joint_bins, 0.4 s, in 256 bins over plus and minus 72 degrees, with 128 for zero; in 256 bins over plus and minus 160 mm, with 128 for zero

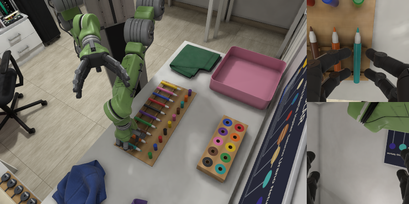R joints -9 -32 59 121 140 84 68, 535 -194 1184, 97 -11 -21, 9 99 -10, 126, tips 18 -74 147, 18 74 147, -18 74 147, -18 -74 147. L joints -38 55 22 3 151 95 -46, 556 -174 830, 0 0 -100, 57 -82 -1, 21, tips 18 19 147, 18 -18 147, -18 -19 146, -18 19 146. Torso joints 688. Base. Camera 983 -192 1634, -57 19 -80, 41 91 -7

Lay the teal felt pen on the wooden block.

128 126 131 126 128 128 128 255 128 128 128 128 128 128 128 128 128 128 128 128 128 132 109 139 130 124 130 42 128 128 128 128 128 128 128 128 128 128 128 128 126 128 128 128
